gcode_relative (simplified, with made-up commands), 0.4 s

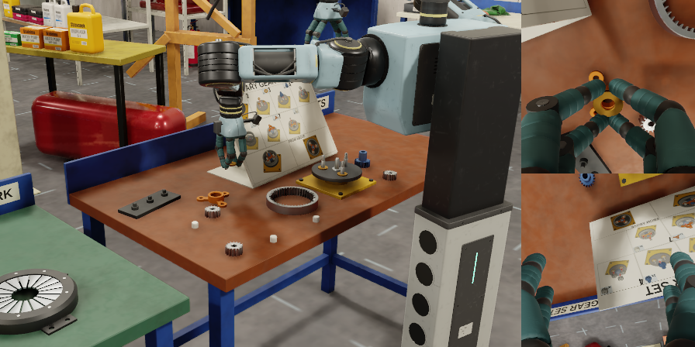R 564 -79 363, 0 0 -100, 0 100 0, 112, tips 19 -66 131, 19 66 131, -19 66 131, -19 -66 131. L 413 339 105, 1 0 -100, -100 2 -1, 2, tips 20 8 130, 19 -10 130, -19 -5 131, -19 7 130. Base. Camera -1037 1114 723, 80 -48 -37, -51 -86 1

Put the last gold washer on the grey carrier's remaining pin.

T2 G91 G1 X-13.2 Y-94.4 Z8.9 A-0.1 B0.1 C5.1 S0.6
